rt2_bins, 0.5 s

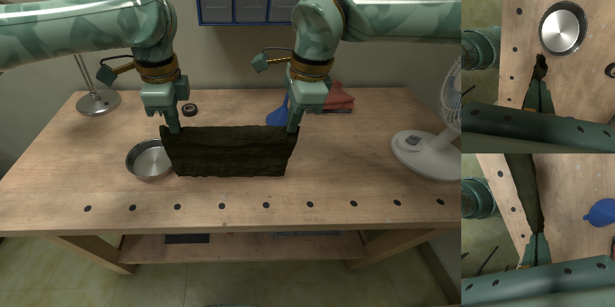R 472 -135 1088, -1 0 -100, 100 1 -1, 2. L 469 124 1088, 1 0 -100, 100 2 1, 2. Base. Head 0 50. Camera 136 0 1391, 64 0 -77, 0 -100 0

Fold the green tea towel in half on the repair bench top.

0 82 127 130 128 128 128 255 82 126 129 128 128 128 254 128 128 128 128 128
